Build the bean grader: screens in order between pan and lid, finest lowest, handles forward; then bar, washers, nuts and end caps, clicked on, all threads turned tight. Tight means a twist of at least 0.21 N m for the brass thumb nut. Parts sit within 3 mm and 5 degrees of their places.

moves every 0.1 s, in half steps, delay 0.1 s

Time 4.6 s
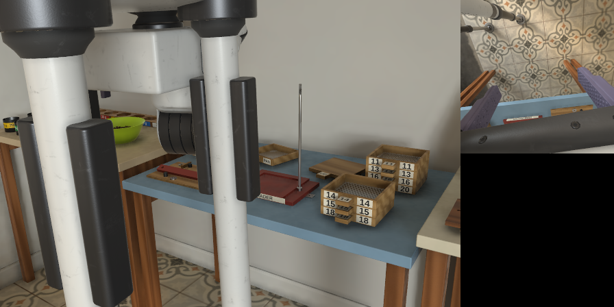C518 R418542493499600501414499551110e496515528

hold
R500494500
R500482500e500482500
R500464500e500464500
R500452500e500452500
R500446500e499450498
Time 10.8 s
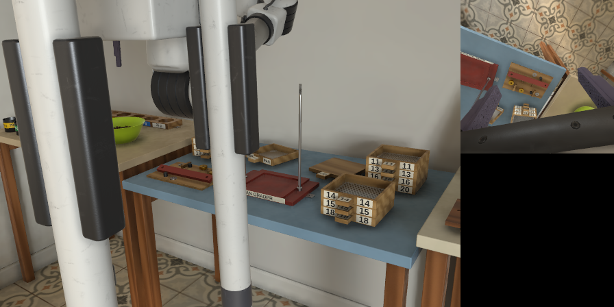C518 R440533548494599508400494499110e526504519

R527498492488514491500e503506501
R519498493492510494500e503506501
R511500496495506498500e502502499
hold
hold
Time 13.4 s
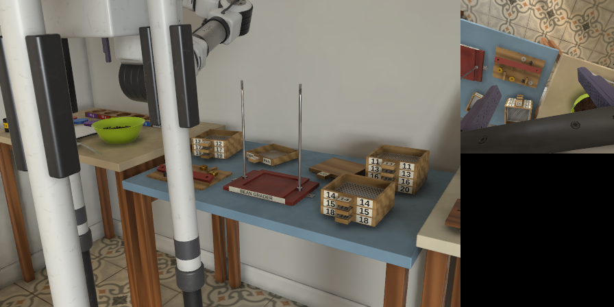C518 R421533587500600500400500510110e502505560

hold
hold
R518512508500504500500e516492486
R536524519500508500500e532486471
R559538530502512499500e545500467
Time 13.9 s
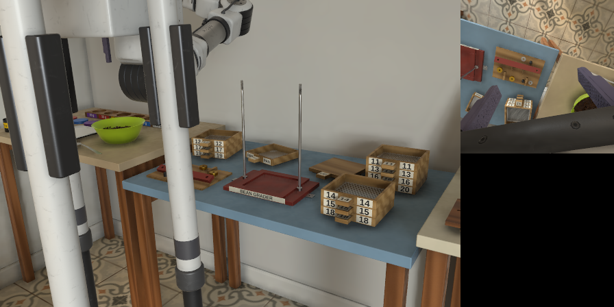C518 R423535589500600500401500512110e506504557

R572548536502514499460e551520469
R581556541502516499460
R581556543503516501460
R581556543502518499500
R584554544504518499460
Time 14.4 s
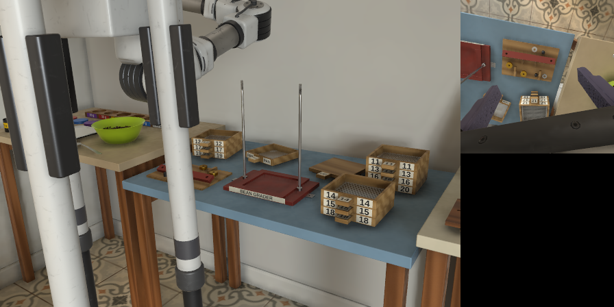C518 R443548599500600502403499525096e518512550

R584554544504518499471e536528470
R584554544502518499500e532526471
R586552544502518499500e527528475
R586552544504516499500e524530479
R588550543503516497500e522530479
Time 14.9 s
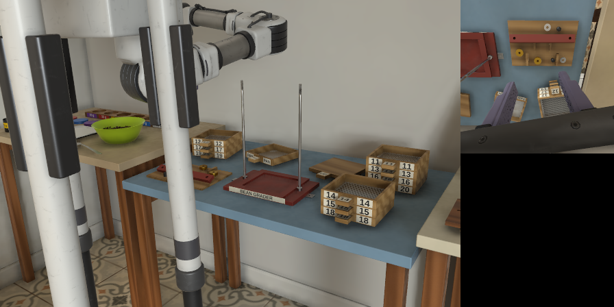C518 R463561610501600503408499539060e525518544

R585550542501516497500e517526483
R585550542502516499500e511524490
R586550544502516499500e509522490
R588552543503516497500
R587552541503516497500
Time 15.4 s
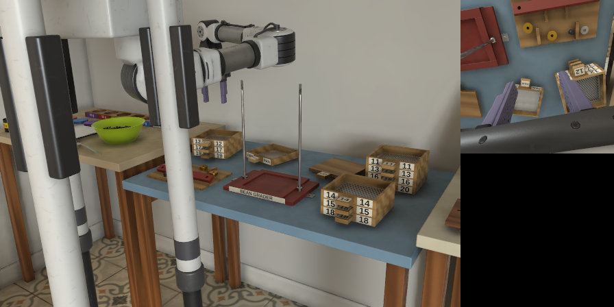C518 R488576623503600505416500554060e529527540

R582558541504516499500
R578564540504516499500
R573572538501518497500e495530510
R567578533501518497500
R557586529503518497500
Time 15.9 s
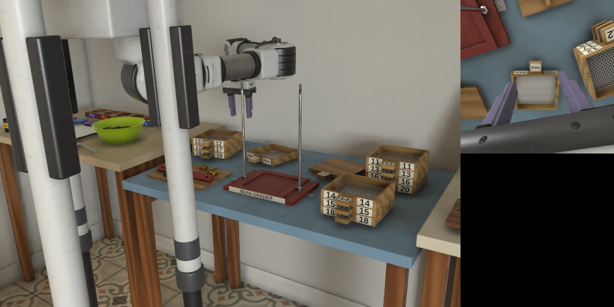C518 R509592633505600505425500566060e528535542

R547594524503520497500
R532596518503520497500e486544514
R521592512503518497500e487540511
R508574506504512499500e491534505
R503554501502508499500
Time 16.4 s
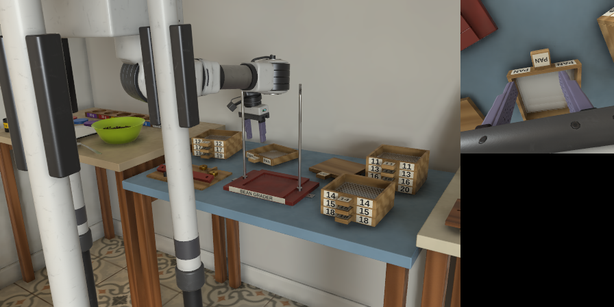C518 R519617638508599506437500578060e525547545

R500528500
hold
hold
hold
R494516506
R490534512500498500500
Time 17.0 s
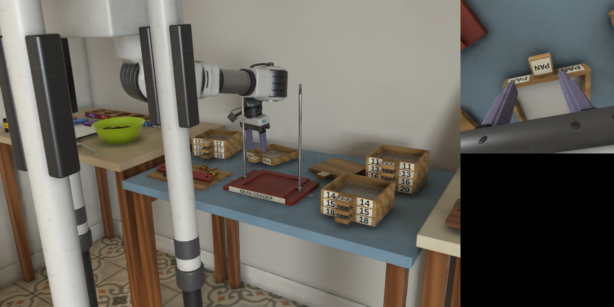C518 R519622638508599506439500579060e524550545

R489546510
R498546507
R501538504
R503528503
R505514502
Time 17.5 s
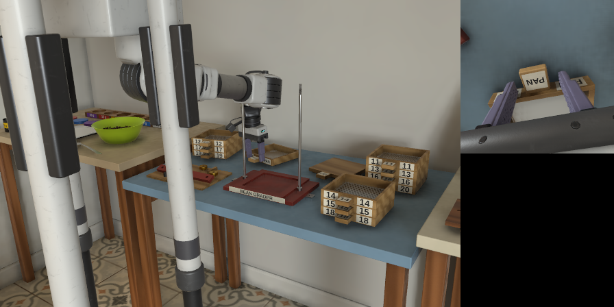C518 R518632640508599506438500579060e521555548

R503506501
hold
R500500500500500500460
R500498500500500500460
R500498500500500500460
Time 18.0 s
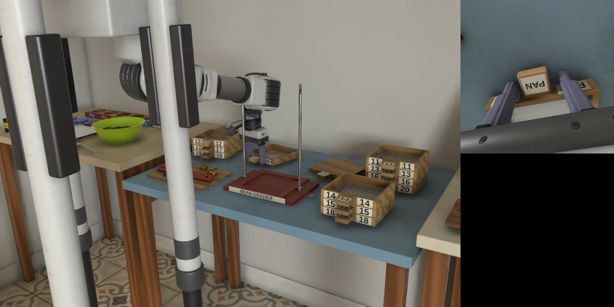C518 R519634640508599506438500579050e520556548

R500500500500500500460
R500500500500500500464
hold
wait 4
R500478500e506482500
R501452502e511468496
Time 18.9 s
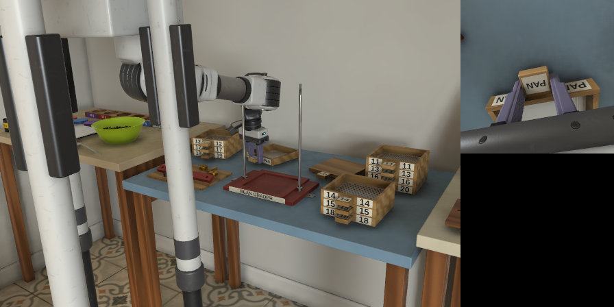C518 R518633640508599506438500579035e520555548

R508424506e513462495
R518408508e511456500
R527398511e509448501
R531394510500498500500e507446502
R537396491500496500500e519448487
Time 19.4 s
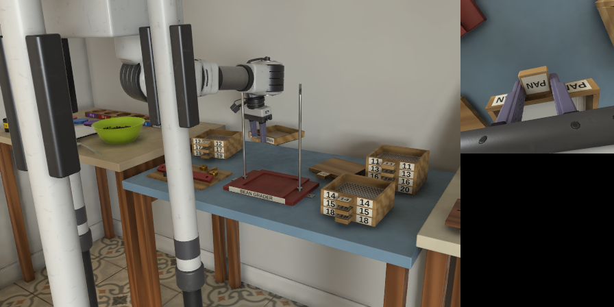C518 R523609642508600506438500578035e523543548

R544406467502492499500e537450461
R547426441502488499500
R548446419500486500500
R544464404500484500500
R535480396500484500500
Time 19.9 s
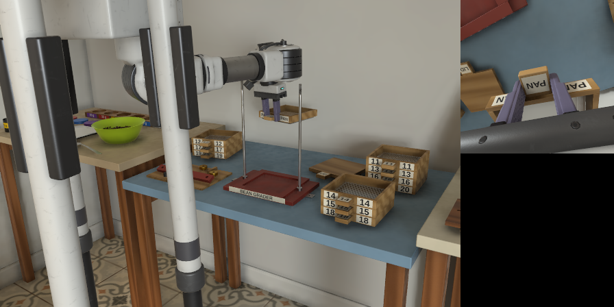C518 R535591626507599508430500571035e536534530

R522494390500486500500e546492392
R509504388498488501500
R490514389498490501500
R474524392500490500500
R464534398500492500500e514518404
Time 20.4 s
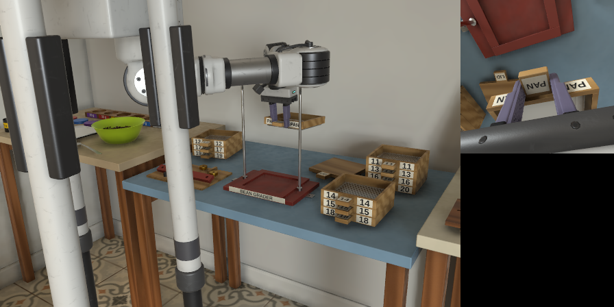C518 R536593597507599508422500563035e545535502

R455540404e508516414
R448544408500496500500e504518416
R446550409501496502500e499524420
R446554415e495526432
R445558422500498500500e493528439
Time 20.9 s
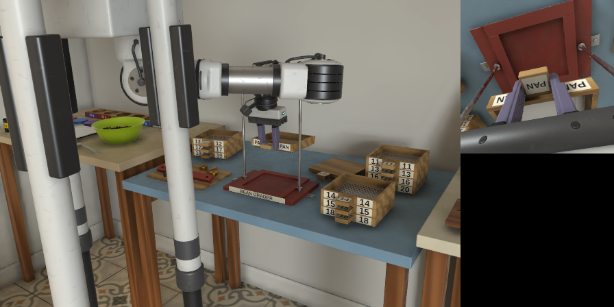C518 R524605573506599508420500560035e545540481

R446566432e491536450
R455570444e490536461
R471564466e492534477
R486550486e495526491
R497528497e497514499
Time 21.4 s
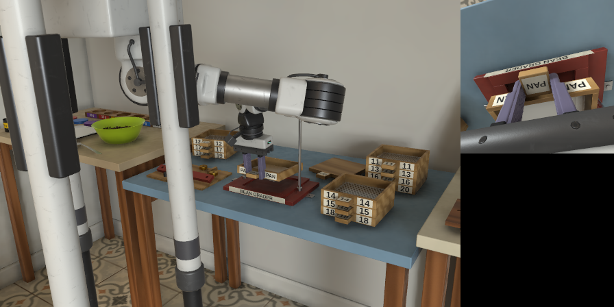C518 R514621561506599508419500559035e544548473

Re499504498
hold
hold
R505510502507498495500
R506522504513498493500
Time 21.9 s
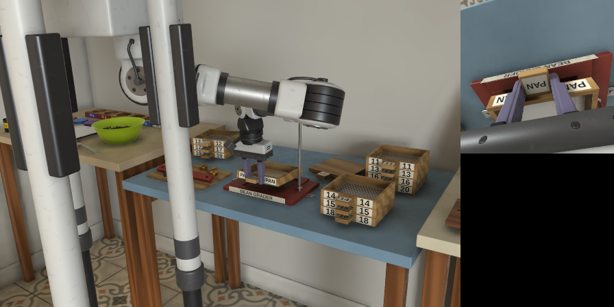C518 R515624561507599509419500559035e543550472

R505526502511498494500
R503524501507500495500
R503518501
R500514500502500499525
R500508500
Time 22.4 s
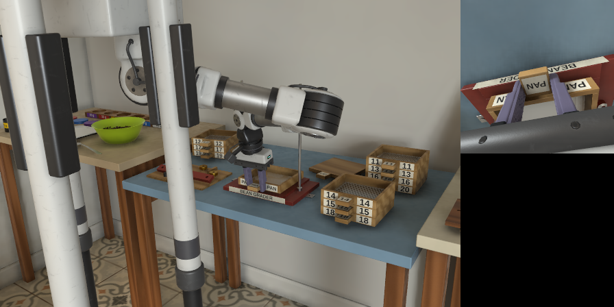C518 R515630561510598515419500559035e542554470

hold
hold
hold
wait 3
R497476499
R498452494e506470492
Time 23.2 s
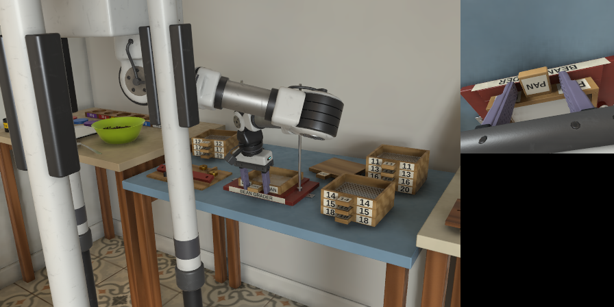C518 R515630561510598515419500558060e542554469

R507430485498500501500e506452481
R523422475
R548426468496500501500
R571438460
R584452457499502503500
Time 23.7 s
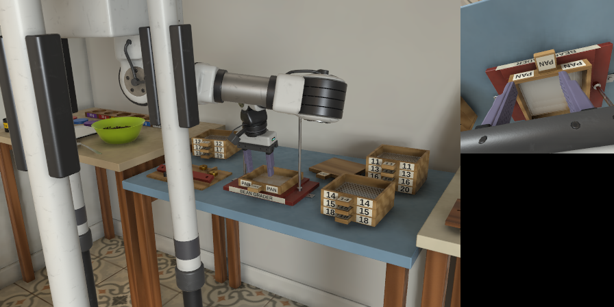C518 R522612556510599513419500558060e541541459

R591460457499502503500e478464438
R597466463e481468454
R600470471e487474471
R605478484498500501500
R607484496
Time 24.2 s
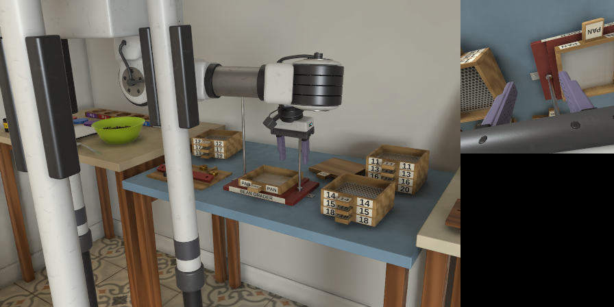C518 R547602546508599513419499559060e537534448

R608492506
R608496512
R609498519e520498544
R608500523
R607500526499500498500
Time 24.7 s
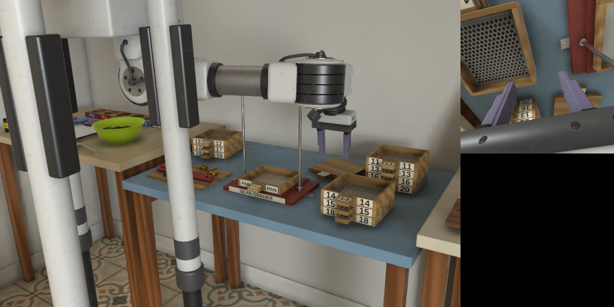C518 R573600548508599512419499559060e539535455

R606504528
R607506527
R606508528e516508581
R594510526e515504584
R578512521
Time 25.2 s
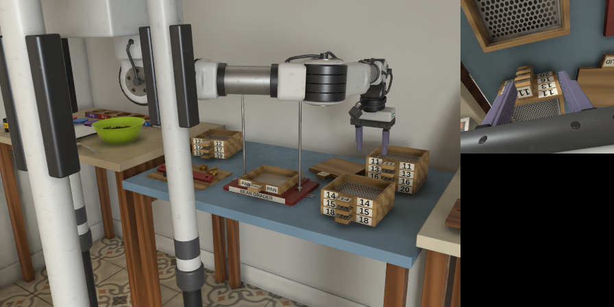C518 R601601555508599512419499559060e545537473

R551520512
R526520508
R508516504497500499500
hold
hold
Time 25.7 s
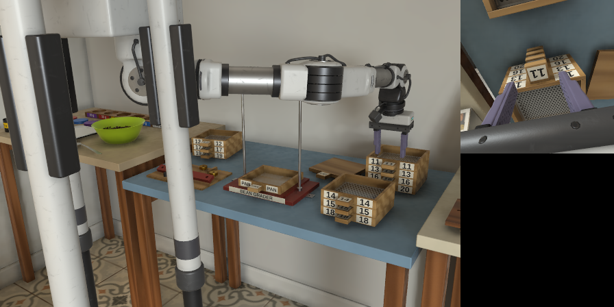C518 R612605558508599511419500559060e546540485

hold
R503516508502500499500
R507532513
R505544513
R505544507
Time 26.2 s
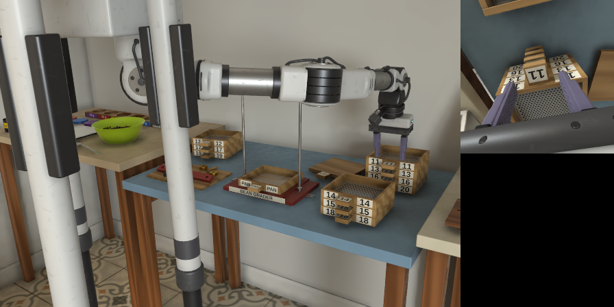C518 R613609559508599512419500559060e546543488

R503538503
R501528504
R501514502
R501506502
hold
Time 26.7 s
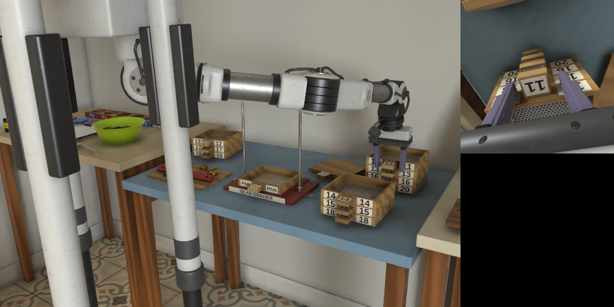C518 R614616560508599512419500559060e545547490

R500502500500500500460
R500502500500500500460
R500502500500500500460
R500502500500500500460
R500502500500500500462
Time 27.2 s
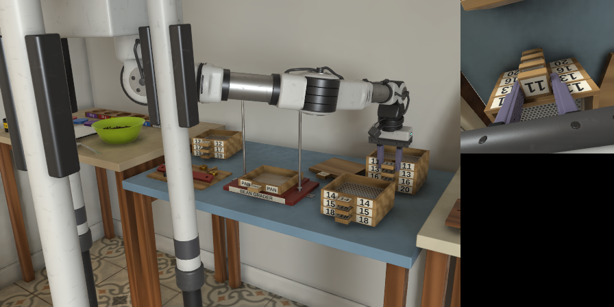C518 R614616560508599512419500559035e545547490

hold
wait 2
R502480499e501484496
R500460500e505472496
R491448503
R477448506
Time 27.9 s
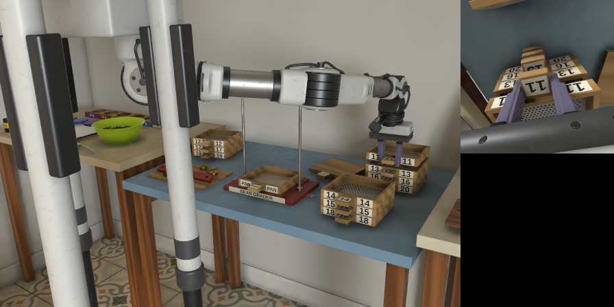C518 R613610561508599511419500559035e546542489

R457440511
R438428516
R424424519e500454460
R419422518e497450467
R418422521e497452473
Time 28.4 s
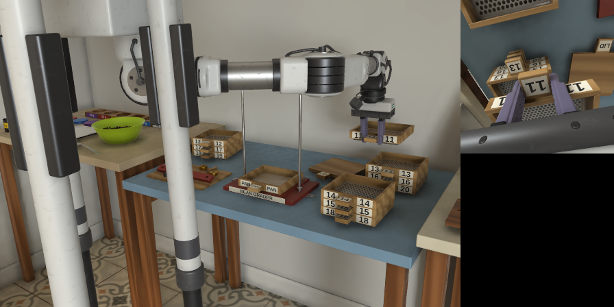C518 R597592564509599512419500559035e545532479

R416424521e495456480
R416420521
R416428520500500500500
R416424521
R414426520e494456500
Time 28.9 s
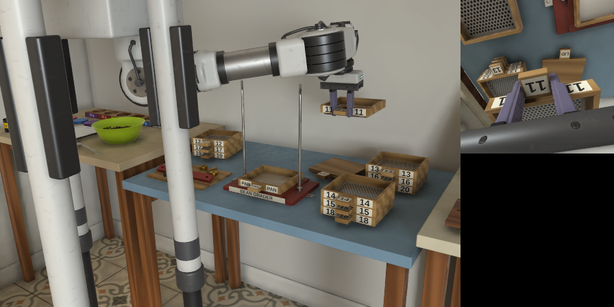C518 R577575569509599511419501559035e544523476

R414426520e492452503
R414428520e492454507
R411430519e491458512
R409434518e490460514
R405440515e490462514
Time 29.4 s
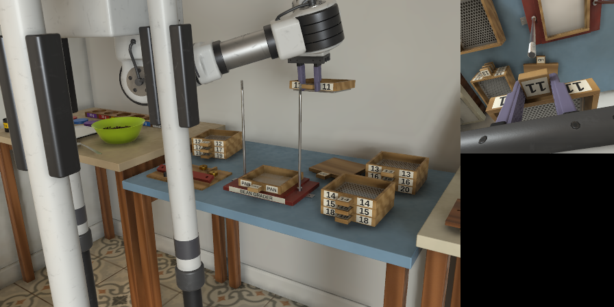C518 R551554574509599511419500559035e542509478

R402450510e490464512
R399472498e491470503
R404498486
R419536476
R437568472
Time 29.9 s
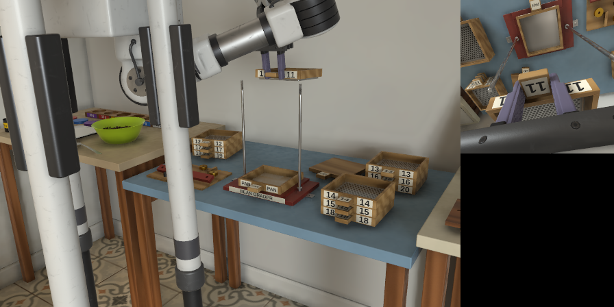C518 R526551573509599511419500559035e540504478

R454592472501498502500e508534480
R469602473e508538482
R478608474e509544484
R482608474e509550484
R486608478e509550488
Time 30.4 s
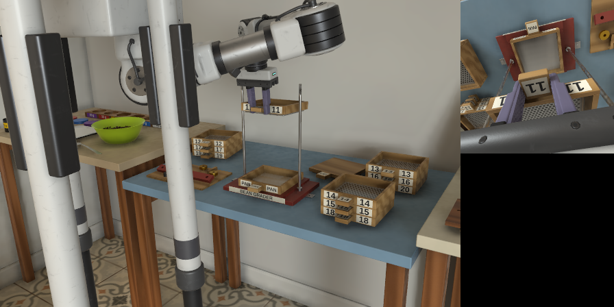C518 R518578566508599511419500558035e543515473

R489608481e507548495
R490610483e506550500
R490610484
R494606489
R495600493
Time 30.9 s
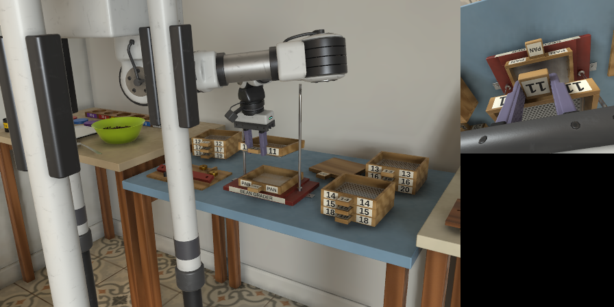C518 R516607562508599511419500558035e544530473

R497580497e503542509
R499556498
R500528500
R500508500
hold
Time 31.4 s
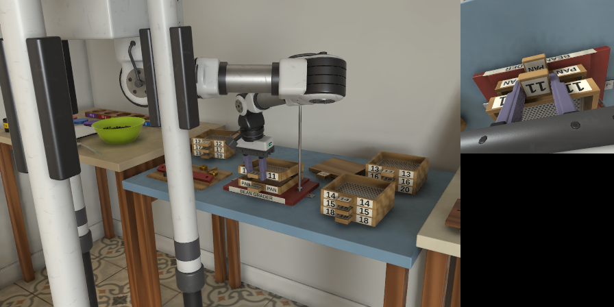C518 R515621561508599511419500558035e545537474

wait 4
R502498499
hold
R500498500
hold
hold
R498506501505500496500
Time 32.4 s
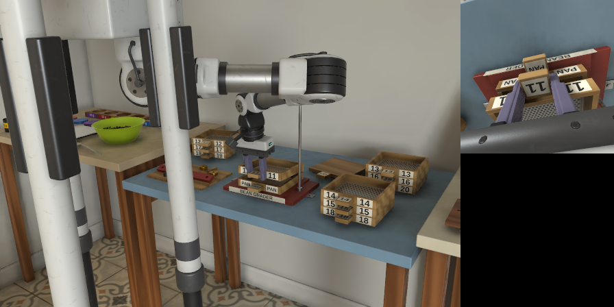C518 R515620561508599511419500558035e545537474

R497514503510500492500
R497518503
R498516501
R500514500502500499500
R501510502502500499525
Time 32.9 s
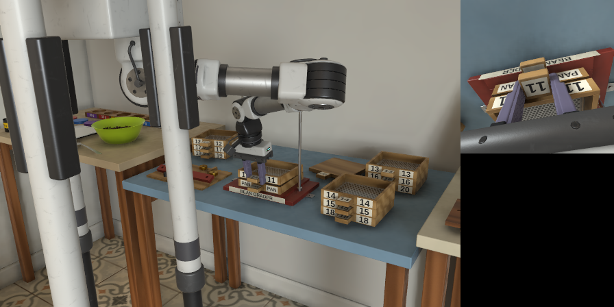C518 R515624562512598516419500558035e545540473

R500506500
hold
hold
hold
hold
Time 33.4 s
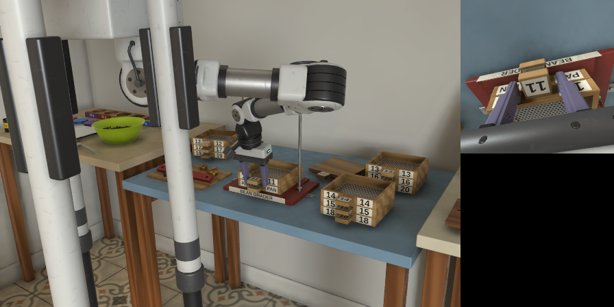C518 R515625562512598516419500558060e544541473

hold
hold
R497476497
R494450496e500466494
R482434502e502458506
R469436513
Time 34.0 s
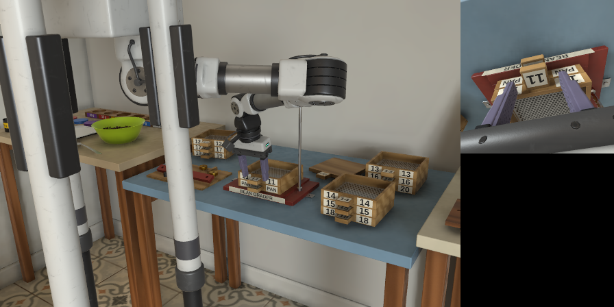C518 R513616561512598516419500558060e545535473

R449454535
R437474554
R441492555e505506592
R459502540
R480502522
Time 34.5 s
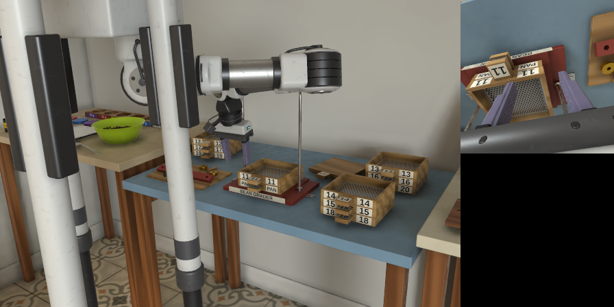C518 R500610572511598516419500558060e546535491

hold
hold
hold
B495499500
B483498500
B469496500
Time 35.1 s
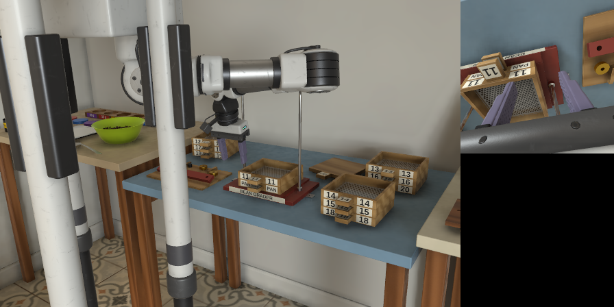C518 R499610573511598516419500558060e546535492

B461495500
B464495500
B478497500
hold
hold
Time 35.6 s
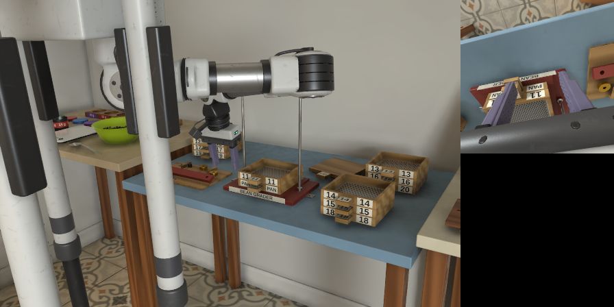C518 R492609557511598516419500558060e539535477

hold
hold
hold
hold
R499500504
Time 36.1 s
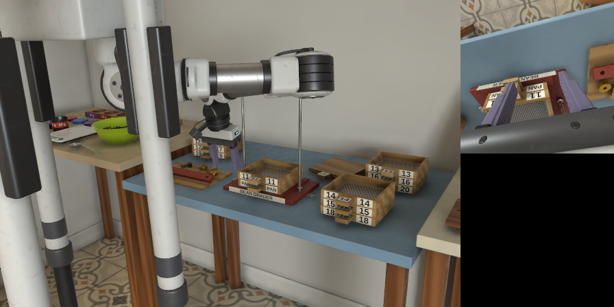C518 R492610558511598516419500558060e540535478

R495496523
R490492550502500499500
R486488579501498497500
R483484600503496497500e485494595
R480482609505494496500
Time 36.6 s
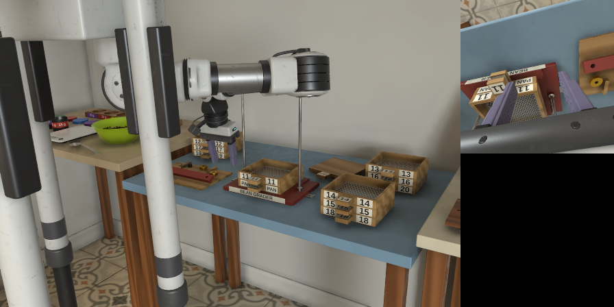C518 R490608571512598517418500558060e538535493

R480480611507494495500
R481480613509494495500
R480480616509494495500e463496587
R480482616509494495500e458492585
R479482614509494495500e455494582
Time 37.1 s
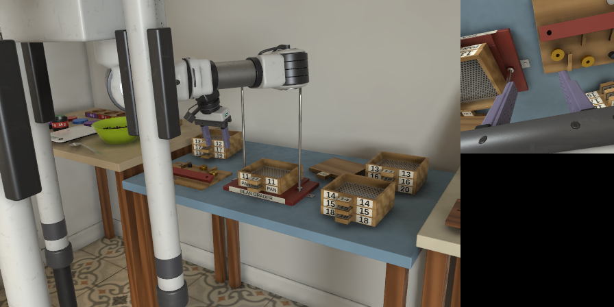C518 R484603600515596523415500553060e529534517

R479484614507494495500e450498580
R479486614507496495500e447498576
R482488615507496495500e440500577
R482492615508496497500e433504575
R480500616508494497500
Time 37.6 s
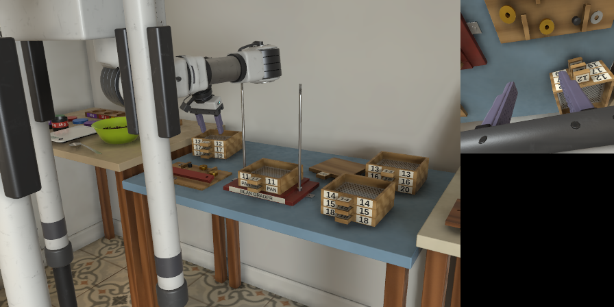C518 R479599630517594529413500550060e513535537

R480512611507494495500
R481532602509494495500
R485548588509494495500
R492552556e447528530
R499546526506498498500e475520513
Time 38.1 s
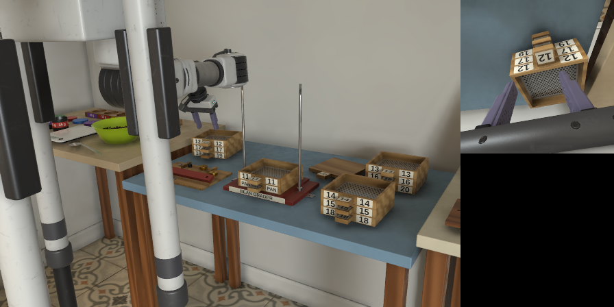C518 R473606656518592535411500545060e494542552

R501528508
hold
hold
R502500499
hold
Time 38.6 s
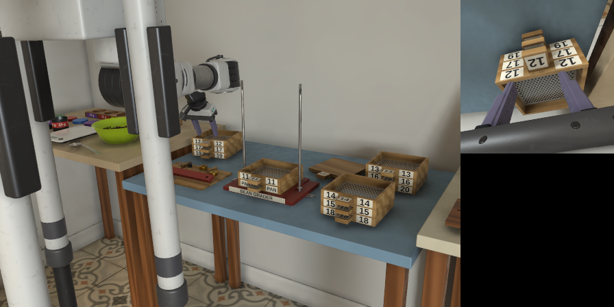C518 R473611658518591537411500545060e493543552

hold
R492516496498498501500
R487530494
R490542497500498500500
R498542501
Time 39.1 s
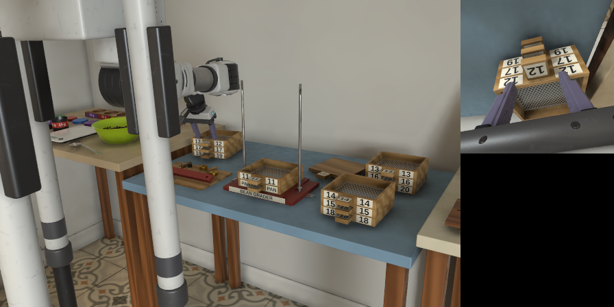C518 R472616657518591536410500544060e492546552

R501536502
R501526504
R501514502
hold
hold
